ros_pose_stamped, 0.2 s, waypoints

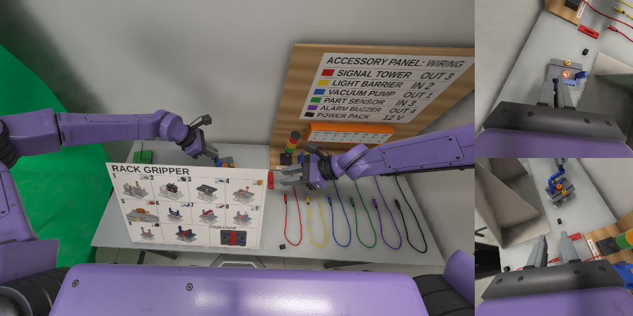R 401 -146 987, 15 69 -71, 98 -21 0, 28. L 508 99 957, 13 -54 -83, -97 -23 0, 9. Base. Head 1 58. Camera 120 2 1537, 54 1 -84, 3 -100 0
right_pose: {position: {x: 0.4012, y: -0.1457, z: 0.9872}, orientation: {x: -0.718, y: -0.581, z: -0.299, w: 0.240}}
right_gripper: {position: 0.0284}
left_pose: {position: {x: 0.5080, y: 0.0990, z: 0.9570}, orientation: {x: 0.750, y: -0.594, z: 0.228, w: 0.181}}
left_gripper: {position: 0.0089}
base: {forward: 0.0000, left: 0.0000, turn_left: 0.000}
head: {pan: 0.026, tilt: 1.004}

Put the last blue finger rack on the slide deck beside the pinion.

right_pose: {position: {x: 0.4011, y: -0.1456, z: 0.9874}, orientation: {x: -0.718, y: -0.581, z: -0.299, w: 0.240}}
left_pose: {position: {x: 0.5093, y: 0.0925, z: 0.9684}, orientation: {x: 0.750, y: -0.594, z: 0.228, w: 0.181}}
left_gripper: {position: 0.0000}
